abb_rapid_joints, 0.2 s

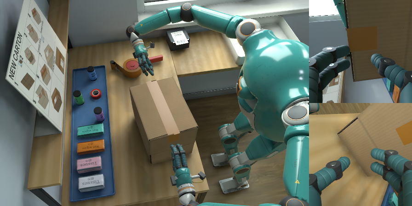R joints 85 72 -76 58 -19 92 104, 527 -281 141, -22 88 -43, 45 48 75, 30, tips 0 -24 145, 12 23 147, -12 23 147. L joints 84 85 -80 88 8 66 61, 510 206 217, 2 -99 -11, 11 12 -99, 30, tips 0 24 145, 12 -23 147, -12 -23 147. Torso joints 412. Base. Camera 647 628 1144, -9 -58 -81, -98 18 -2
T_ROB_R: MoveAbsJ [85.1,71.9,-76.3,57.5,-19.2,91.6,104.2], vmax, fine, tool0;
T_ROB_R: g_MoveTo 30.0;
T_ROB_R: Set_thumb [0.0,-24.3,145.4];
T_ROB_R: Set_index [11.5,23.0,146.6];
T_ROB_R: Set_middle [-11.5,22.6,146.9];
T_ROB_L: MoveAbsJ [83.9,84.8,-80.4,88.0,8.4,66.1,60.7], vmax, fine, tool0;
T_ROB_L: g_MoveTo 30.5;
T_ROB_L: Set_thumb [0.0,24.4,145.2];
T_ROB_L: Set_index [11.5,-23.4,146.6];
T_ROB_L: Set_middle [-11.5,-23.0,146.6];
Set_torso [412.0];
Set_base [0.0,0.0,0.0];

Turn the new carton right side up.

T_ROB_R: MoveAbsJ [82.6,69.3,-74.9,54.3,-12.6,93.9,106.9], vmax, fine, tool0;
T_ROB_R: g_MoveTo 29.8;
T_ROB_R: Set_thumb [0.0,-23.7,145.8];
T_ROB_R: Set_index [11.5,23.1,146.9];
T_ROB_R: Set_middle [-11.5,22.9,147.0];
T_ROB_L: MoveAbsJ [81.0,85.5,-81.6,89.7,12.1,65.4,64.2], vmax, fine, tool0;
T_ROB_L: g_MoveTo 30.2;
T_ROB_L: Set_thumb [0.0,24.3,145.2];
T_ROB_L: Set_index [11.5,-23.1,146.6];
T_ROB_L: Set_middle [-11.5,-22.5,146.1];
Set_base [0.1,0.1,0.0];
